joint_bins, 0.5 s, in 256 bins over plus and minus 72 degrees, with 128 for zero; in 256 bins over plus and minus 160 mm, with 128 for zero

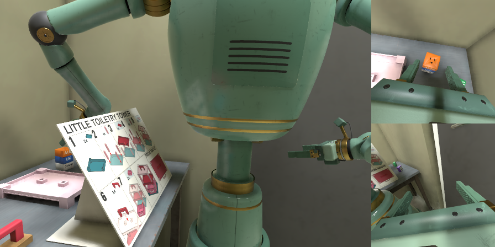R joints -53 21 8 98 -61 58 -151, 146 -257 141, 71 65 -28, 68 -73 3, 110. L joints -25 71 -28 100 21 -77 -22, 217 609 124, 22 68 -70, 97 -26 5, 66. Torso joints 507. Base. Camera -631 124 346, 99 3 -16, 4 -100 4

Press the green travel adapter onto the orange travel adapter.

128 128 128 128 128 128 128 255 134 129 137 126 159 132 131 152 128 128 128 128
